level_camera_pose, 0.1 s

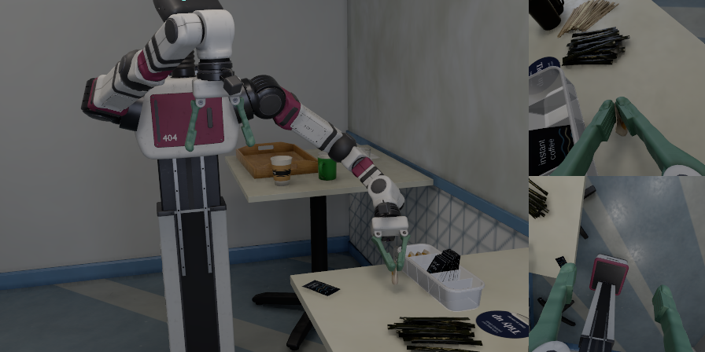R -93 211 1096, 0 100 0, -98 0 -18, 100. L 289 568 1310, 0 67 -74, -100 1 1, 1. Camera 640, -1 25 97, 100 4 0
R477553524500600500402500482100 L572642577500567426400501501001

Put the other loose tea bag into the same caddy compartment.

L575632579502567426400500498000
